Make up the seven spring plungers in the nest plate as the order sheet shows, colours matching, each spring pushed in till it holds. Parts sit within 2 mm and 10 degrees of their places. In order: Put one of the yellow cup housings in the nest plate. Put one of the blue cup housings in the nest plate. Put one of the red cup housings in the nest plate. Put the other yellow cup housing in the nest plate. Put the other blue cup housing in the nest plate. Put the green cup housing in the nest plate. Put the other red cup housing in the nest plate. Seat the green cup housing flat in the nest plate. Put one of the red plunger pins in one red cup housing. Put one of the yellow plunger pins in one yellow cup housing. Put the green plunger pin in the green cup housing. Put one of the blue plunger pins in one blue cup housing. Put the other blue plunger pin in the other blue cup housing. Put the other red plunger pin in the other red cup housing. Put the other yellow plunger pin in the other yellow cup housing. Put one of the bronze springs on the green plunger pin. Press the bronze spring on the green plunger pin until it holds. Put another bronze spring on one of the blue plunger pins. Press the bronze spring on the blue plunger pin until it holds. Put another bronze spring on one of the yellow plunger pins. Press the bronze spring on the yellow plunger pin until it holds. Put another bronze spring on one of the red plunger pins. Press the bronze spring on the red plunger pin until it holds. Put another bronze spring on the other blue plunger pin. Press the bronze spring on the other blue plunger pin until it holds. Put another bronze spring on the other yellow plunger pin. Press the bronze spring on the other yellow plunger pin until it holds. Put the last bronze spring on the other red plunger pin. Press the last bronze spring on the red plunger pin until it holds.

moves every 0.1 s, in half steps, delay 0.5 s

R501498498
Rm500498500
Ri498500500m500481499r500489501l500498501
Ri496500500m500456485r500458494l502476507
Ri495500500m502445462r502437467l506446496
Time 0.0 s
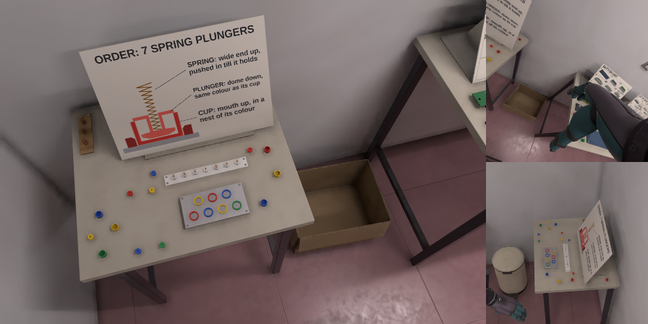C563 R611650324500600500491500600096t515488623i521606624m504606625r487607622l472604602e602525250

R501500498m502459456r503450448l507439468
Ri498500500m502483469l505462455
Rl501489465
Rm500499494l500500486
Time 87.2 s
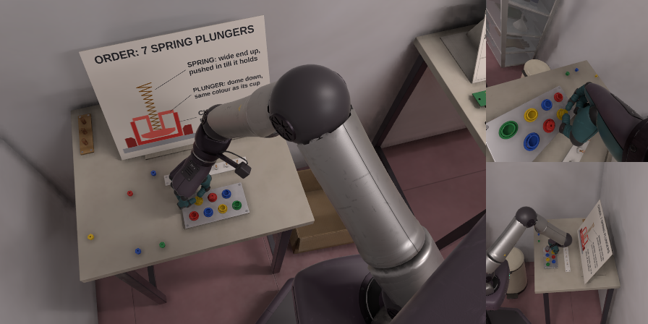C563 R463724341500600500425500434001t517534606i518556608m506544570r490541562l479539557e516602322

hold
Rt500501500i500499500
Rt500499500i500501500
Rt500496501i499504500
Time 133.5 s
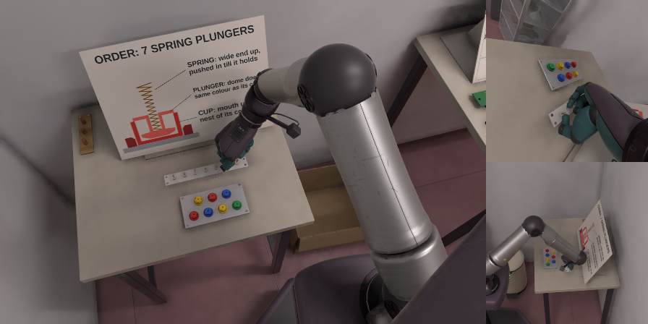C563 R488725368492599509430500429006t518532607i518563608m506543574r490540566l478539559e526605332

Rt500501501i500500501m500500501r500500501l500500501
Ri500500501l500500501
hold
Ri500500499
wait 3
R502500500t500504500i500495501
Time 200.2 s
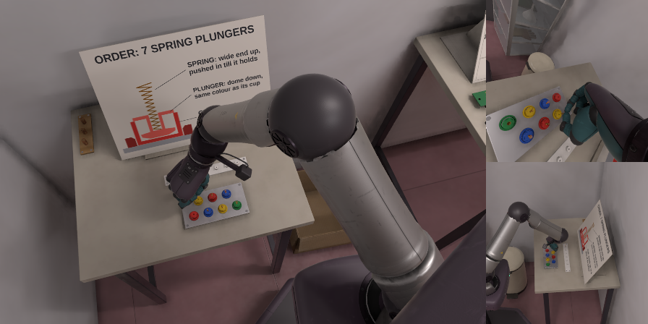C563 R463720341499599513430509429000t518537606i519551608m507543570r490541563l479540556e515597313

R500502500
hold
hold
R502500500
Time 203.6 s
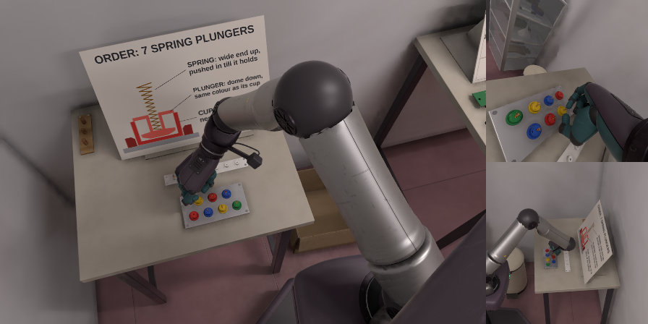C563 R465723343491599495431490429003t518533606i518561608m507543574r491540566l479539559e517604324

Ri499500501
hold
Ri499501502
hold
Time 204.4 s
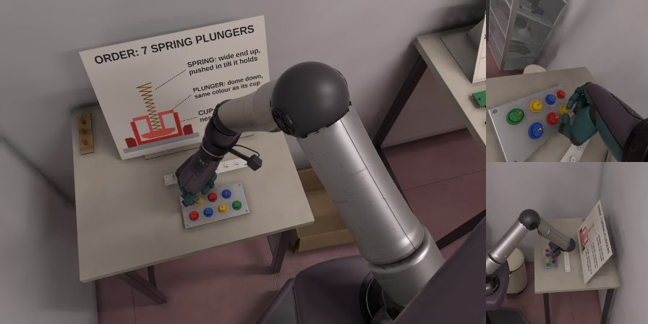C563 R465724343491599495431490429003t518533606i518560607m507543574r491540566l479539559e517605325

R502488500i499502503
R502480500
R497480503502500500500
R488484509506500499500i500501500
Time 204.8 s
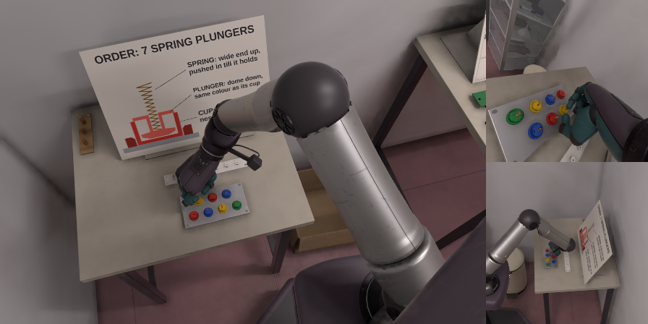C563 R465724343491599495431490429003t518534606i518560607m507543574r491540566l479539559e517605325

R470490522510500500500i500500499
R455494534512500499500i500499498
R437496546513500501500
R428500557515500501500i500499499
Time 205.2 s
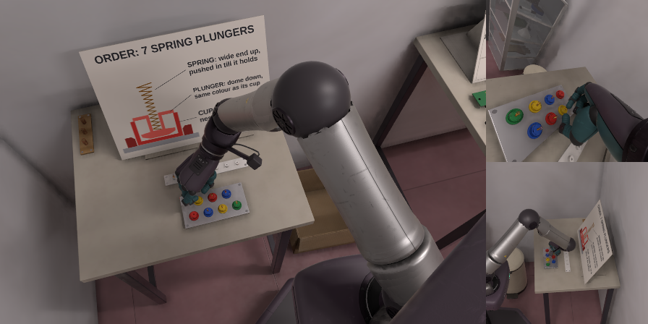C563 R465723343491599495430490429004t518534606i518562609m507543574r491540566l479539559e517604325

R428506557515502501500
R437514546512502499500
R458520531
R478522518506500501500
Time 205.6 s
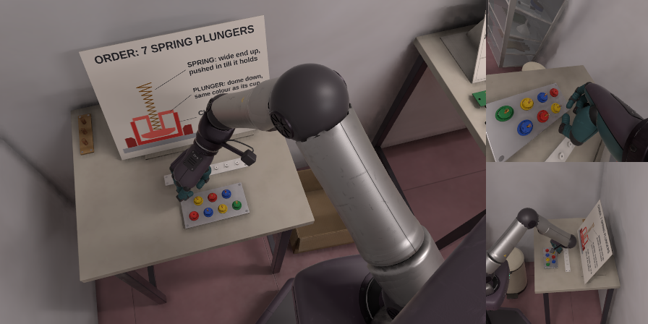C563 R461721347491600499430493429004t518533606i518562609m507543574r491540566l479539559e515604323

R492516508
R499508502
hold
R501500498
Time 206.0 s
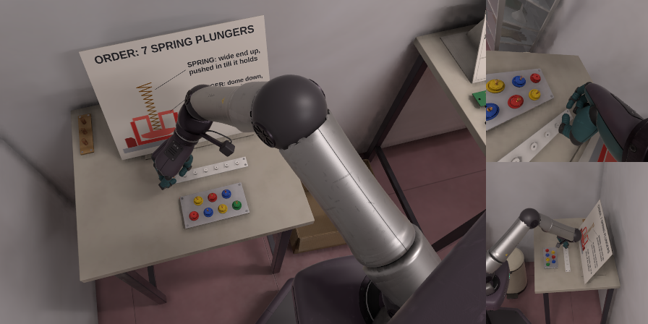C563 R450722356492599506430499429003t518533606i518561608m507543574r491540566l479539559e510610324

hold
hold
hold
hold
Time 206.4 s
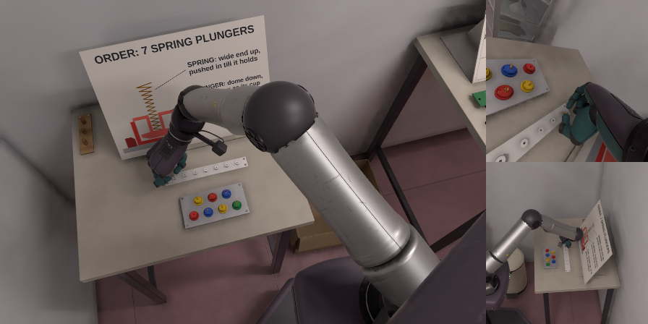C563 R447725358492599509430500429003t518533606i518561608m507543574r491540566l479539559e507614325

hold
Rt500504500i501495500
hold
Ri501495500
Ri500495500
Rt499501500i500495500
Rt499502500
Rt500504500
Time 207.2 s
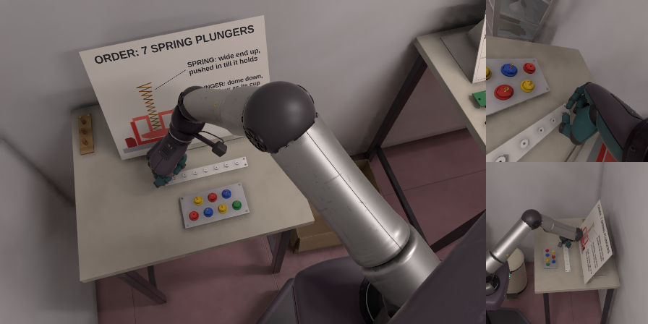C563 R447726358492599509430500429001t518535606i518558608m507543574r491540566l479539559e507614325

Rt500501499i500498499
Rm500500498r500500499l500500499
Rr499501498l500500498
R501496498m500500497
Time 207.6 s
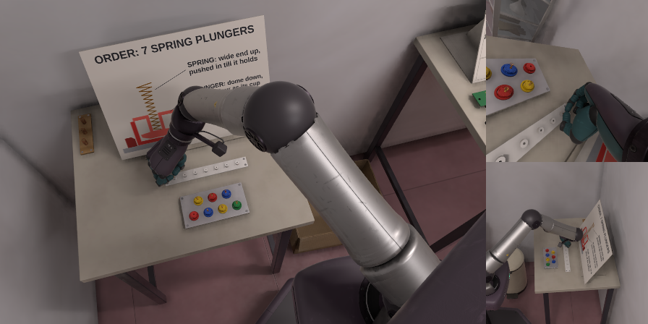C563 R447726358492599509430500429000t518538607i519553608m507543574r491540566l479539559e507614325

R501492498
R501488498
R501482498r500500499l500500499
R503474497
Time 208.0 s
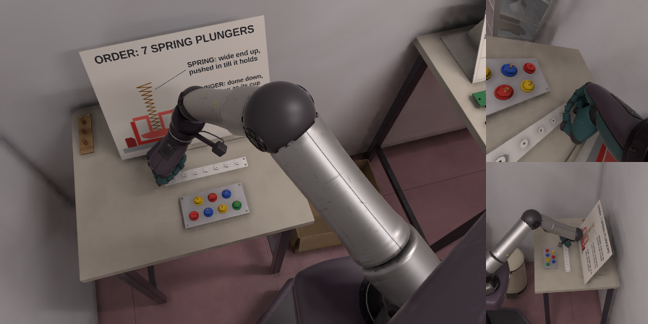C563 R447726358492599509430500429000t517538607i519552608m507543573r491540565l479539559e507614325

R506468492
R515466476501500498500
R524470455e516456473
R536480429503500495500e520446464
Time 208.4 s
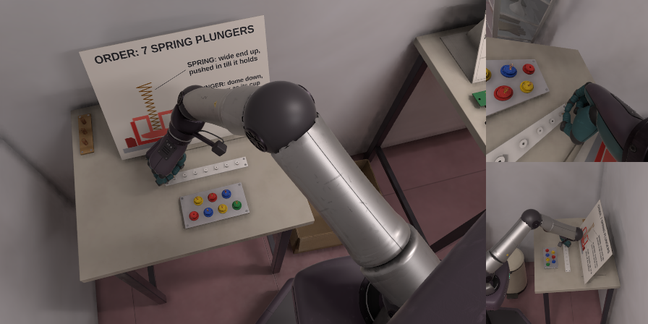C563 R447725358492599509430500429000t517537607i519552608m507543571r490541564l478540558e508613325

R544488413503500495500
R549494408503500495500
R547498408503500495500
R544500419502500493500
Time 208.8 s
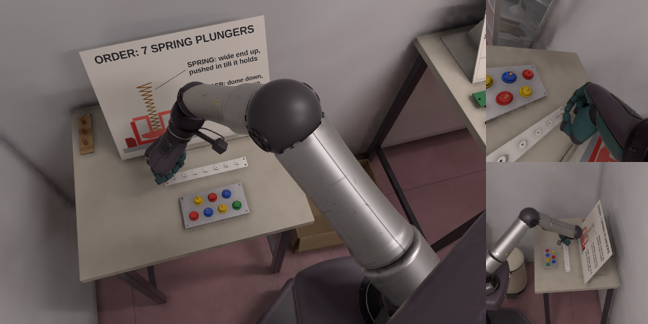C563 R448720356492599509430501429000t517537607i519552608m507543571r490541563l478540557e509610323

R537500431504500493500
R527502452
R519504467503502495500
hold
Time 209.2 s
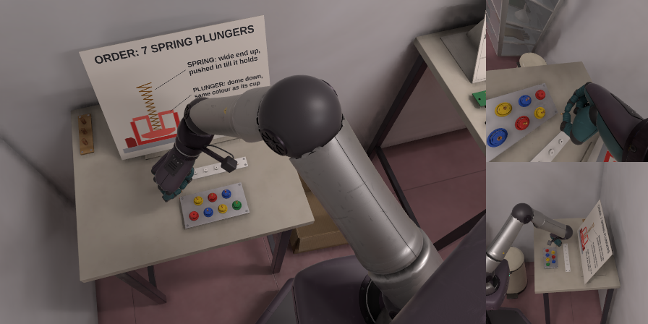C563 R455718343494599511430504429000t517537607i519552608m507543571r490541563l478540557e512601316

R506502490501500498500
hold
hold
hold
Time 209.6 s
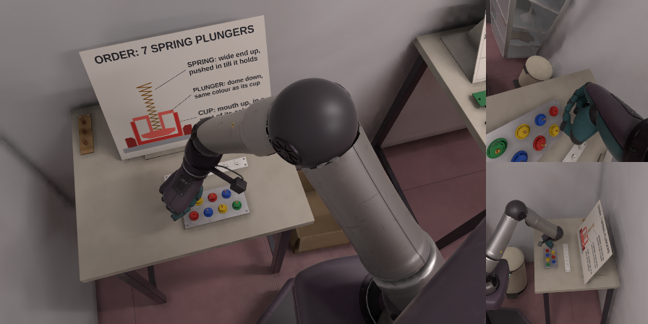C563 R460719333498599513430507429000t517537607i519552608m507543571r490541563l478540557e515595310

hold
hold
hold
hold
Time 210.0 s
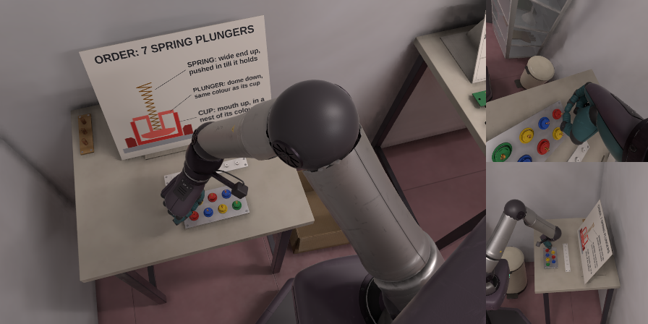C563 R461719331499599513430509429000t517537607i519552608m507543571r490541563l478540557e514594309

hold
R502502500
R501504498
R503506497
R503508497
hold
R500506500
hold
R498502500
R500502498
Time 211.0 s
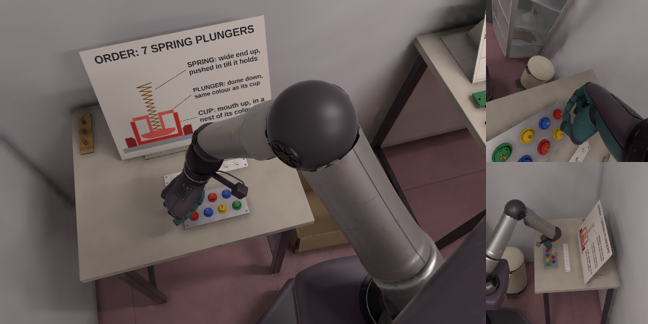C563 R461720331499599513430509429000t517537607i519552608m507543571r490541563l478540557e514595309

R500502498
hold
R502500500
hold
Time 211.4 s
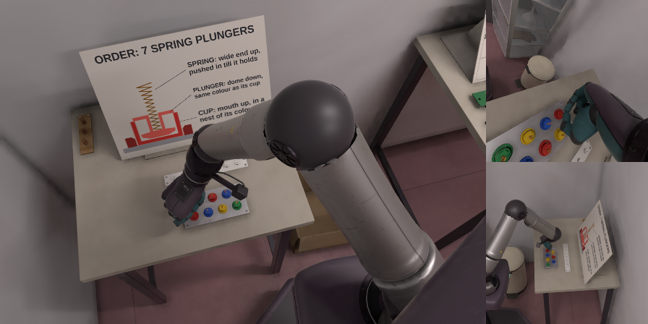C563 R461721331499599513430509429000t517537607i519552608m507543571r490541563l478540557e514595310

hold
hold
hold
hold
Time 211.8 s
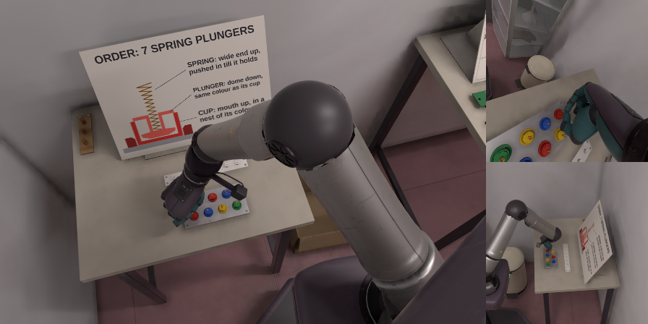C563 R461722331499599513430509429000t517537607i519552608m507543571r490541563l478540557e513596310

hold
hold
R501500498
R501502498
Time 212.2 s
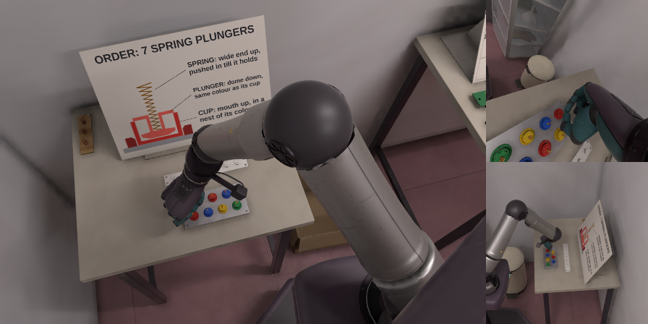C563 R461722332499599513430509429000t517537607i519552608m507543571r490541563l478540557e513596310

hold
R501504498
hold
hold
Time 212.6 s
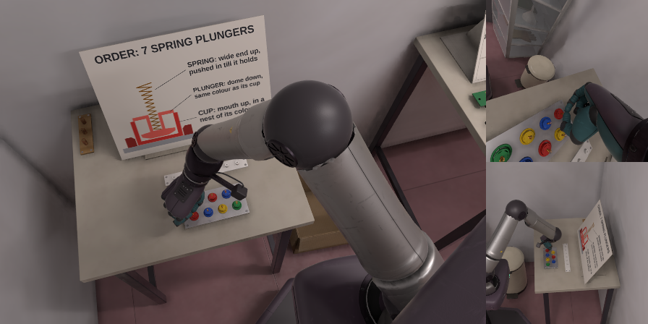C563 R461722332499599513430509429000t517537607i519552608m507543571r490541563l478540557e513596310

hold
hold
R504494499t500501499i500499499
R504492501498500500500t500500501i500499500
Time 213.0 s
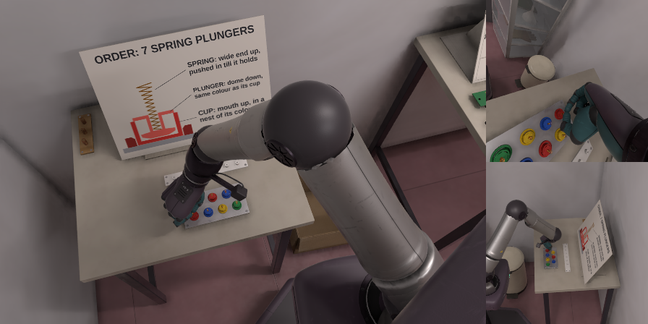C563 R461722331499599513430509429000t517537607i519552608m507543571r490541563l478540557e513596310

R510492506491500504500t500498500i500502500
R515494513482500509500t500495500i499505500
R518496514474500513500i499509500m500500501r500500501l500500501
R515496513470500513500t500498500m500500502r500500502
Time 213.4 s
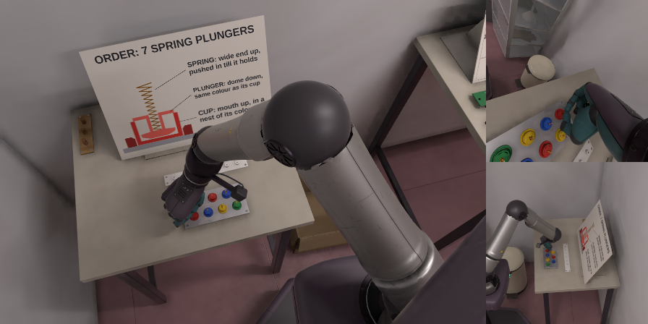C563 R461723331499599513430509429000t517537607i519552608m507543571r490541563l478540557e513596311

R510498508476498512500l500500502
R507502502m499500502r500500502
R502504500m499500502l501500501
R501506498498500500500
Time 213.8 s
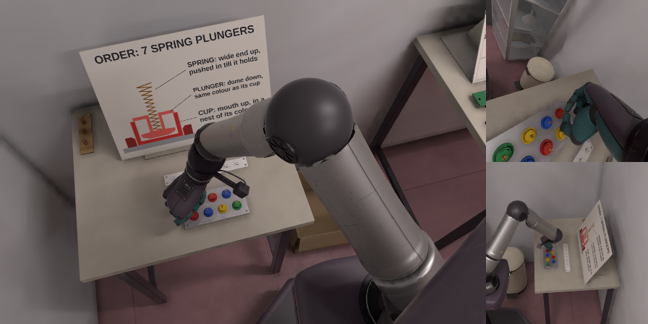C563 R462722332498600509430505429000t517535607i519554608m507543571r490541563l478540557e514597312

R501508498
R502508500l500499501
R502510500
R502510500
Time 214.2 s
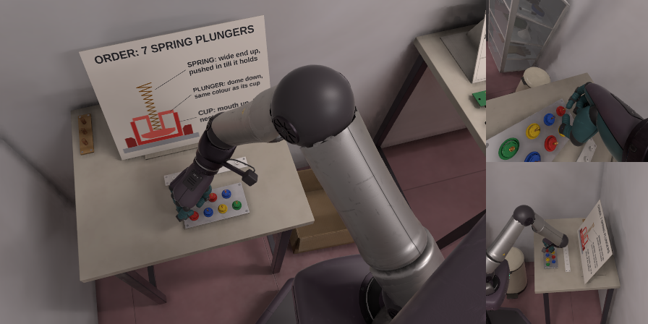C563 R463722334491600496431491429004t517533607i518561608m507543573r490541565l478540559e516600320

R501508498
R501506498
hold
hold
